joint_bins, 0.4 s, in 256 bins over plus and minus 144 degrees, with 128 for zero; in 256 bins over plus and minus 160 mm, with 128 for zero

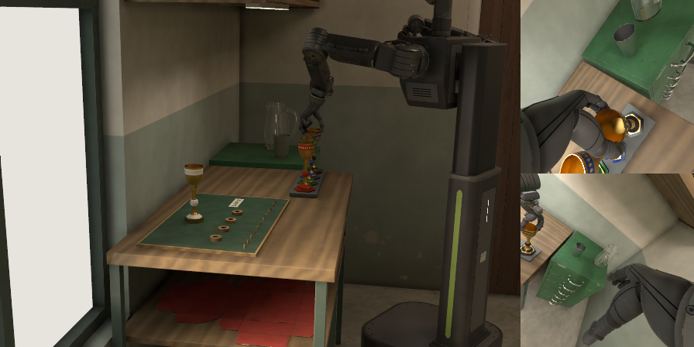R joints 143 87 -122 122 -90 72 -159, 441 -340 1184, 0 0 -100, 97 26 0, 81, tips 13 -10 103, 18 89 104, 3 90 105, -11 90 102, -24 88 86. L joints 101 16 -126 89 83 -57 93, 534 54 942, -33 -9 -94, -90 -27 34, 51, tips 13 -8 105, 20 -71 105, 5 -71 105, -9 -36 47, -18 -35 43. Torso joints 790. Base. Camera -1011 2184 1394, 63 -74 -23, -76 -65 1

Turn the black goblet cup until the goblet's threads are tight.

128 128 128 128 128 128 128 255 128 128 128 128 128 128 128 128 128 128 128 128 128 128 128 124 131 133 124 138 133 71 115 127 131 129 128 126 128 128 126 128 128 128 129 128 128 129 128 128 128 128
